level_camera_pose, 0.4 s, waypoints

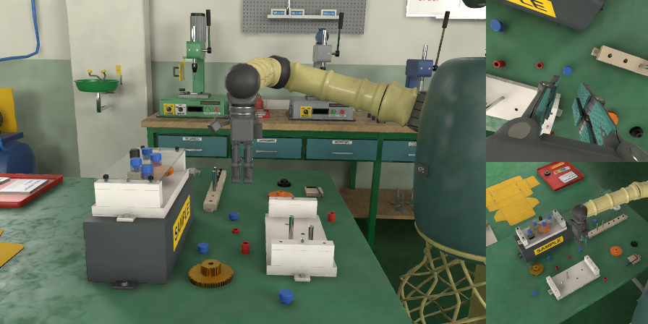R 2 297 1044, 1 100 -1, 4 1 100, 34. Base. Camera 1271, 0 25 97, 100 -2 0
R501574511501600499504501600034 B500500500

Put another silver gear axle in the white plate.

R481575547501600500504500600034
